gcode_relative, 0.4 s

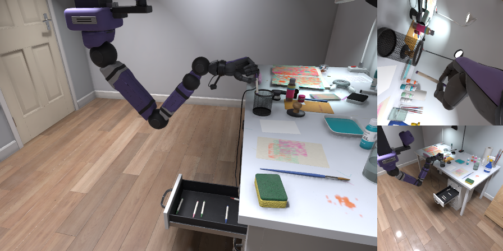R 663 -20 501, 79 -55 -26, 60 76 25, 0, tips 17 39 103, 19 55 103, 7 32 73, -8 29 66, -17 30 59. Base. Camera 610 -987 803, -20 86 -47, 98 22 -2

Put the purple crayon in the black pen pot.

G91 G1 X46.9 Y50.6 Z-0.5 A-9.3 B4.5 C6.1 S0.0
